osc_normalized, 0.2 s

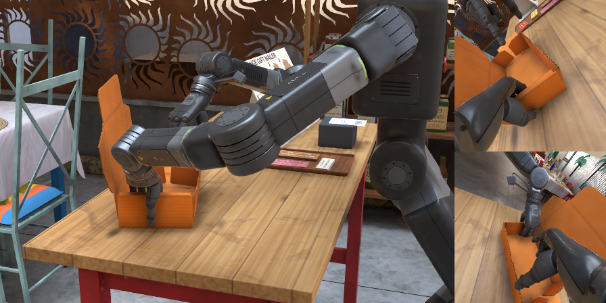R 452 55 139, -7 8 -99, 42 91 5, 66, tips 15 -8 124, 15 102 125, 6 44 74, -10 40 66, -22 39 59. L 485 216 23, 0 0 -100, -26 97 0, 16, tips 15 -34 124, 21 -65 125, 4 -64 125, -12 -65 121, -27 -66 110. Base. Camera -70 1402 574, 29 -91 -29, -95 -31 0

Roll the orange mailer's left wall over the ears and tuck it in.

[0.031, -0.090, 0.004, 0.070, 0.170, -0.112, -0.37, 0.000, 0.000, 0.000, 0.000, 0.000, 0.000, 0.000, 0.000, 0.000, 0.000, 0.000, 0.000, 0.000, 0.000, 0.000, 0.000, 0.000, 0.000, 0.000, 0.000, 0.000, 0.75, 0.001, -0.013, -0.007, 0.000, 0.003, -0.006, 0.000, 0.000, 0.000, 0.000, 0.000, 0.000, 0.000, 0.000, 0.000, 0.000, 0.000, 0.000]
